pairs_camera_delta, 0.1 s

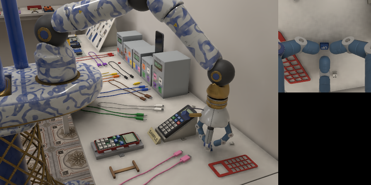R 228 169 890, -1 90 44, 45 -39 80, 18, tips 0 -17 133, 15 8 133, -15 9 133. Base. Camera 567, 0 -89 -45

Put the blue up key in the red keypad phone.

position x=-1 y=+10 z=+4 grip=-1 thumb thumb_x=+0 thumb_y=+0 thumb_z=+0 index index_x=+0 index_y=+0 index_z=+0 middle middle_x=+0 middle_y=+0 middle_z=+0 | base forward=+0 left=+0 turn_left=+0.0
